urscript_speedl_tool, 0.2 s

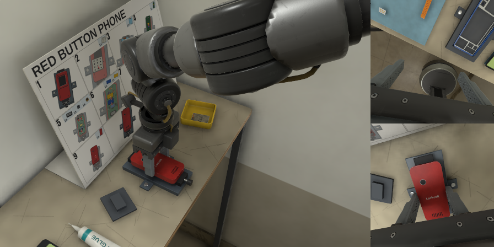R -39 614 521, 0 100 1, 48 0 88, 53. L -183 537 33, 0 100 0, 26 0 96, 110. Base. Camera 654, 3 69 73, 100 -4 0

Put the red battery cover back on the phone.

speedl(in_tool([0.000, 0.000, -0.003, 0.01, -0.01, 0.00]), a=5) # right
rq_move(153) # right
speedl(in_tool([0.000, 0.000, 0.000, 0.00, 0.00, 0.00]), a=5) # left
rq_move(0) # left
set_base([0.000, 0.000, 0.00])
